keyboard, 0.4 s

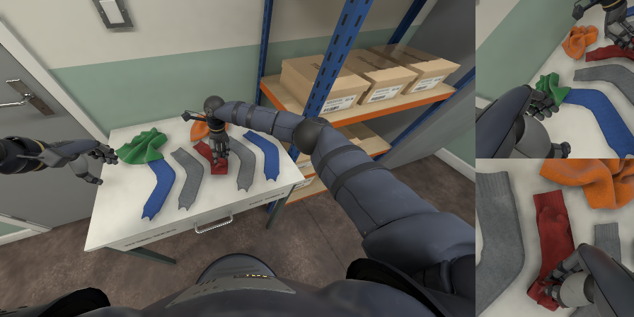R -89 519 395, 1 73 -68, -2 68 73, 0, tips 15 39 125, 22 52 126, 3 49 125, -13 47 121, -27 49 110. L -365 364 244, 0 100 0, -7 0 -100, 50, tips 15 -14 125, 21 -79 126, 3 -79 125, -13 -80 122, -28 -82 109. Base. Head -5 52. Camera 1357, 0 79 62, 100 0 0

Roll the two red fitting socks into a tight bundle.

R> a1 f10 w6 k2 L> x1
